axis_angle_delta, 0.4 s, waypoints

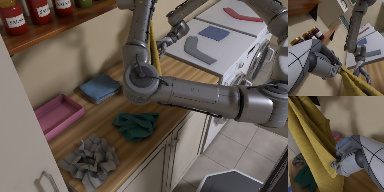R 657 -76 196, -33 75 -58, 92 40 0, 0, tips 19 52 130, 27 62 136, 6 59 134, -11 55 132. L 670 -6 453, 8 -36 -93, -22 90 -37, 0, tips 19 -52 131, 26 -64 137, 7 -62 136, -11 -54 131. Base. Camera 128 864 915, 41 -63 -67, -84 -54 0

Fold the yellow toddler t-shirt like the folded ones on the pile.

right position: -0.1 -1.8 0.5; rotation: -0.55 -0.83 -0.08 8.2; thumb: 0.3 2.6 -1.5; index: -0.6 -2.4 -1.1; middle: 0.0 -0.9 -0.4; ring: 0.0 0.0 0.0
left position: 0.3 -0.2 0.1; rotation: -0.75 -0.41 0.52 1.7; thumb: 0.3 -2.8 -1.7; index: -0.5 2.6 -1.2; middle: -0.1 1.3 -0.7; ring: 0.0 0.0 0.0
base: 0.0 0.0 0.0
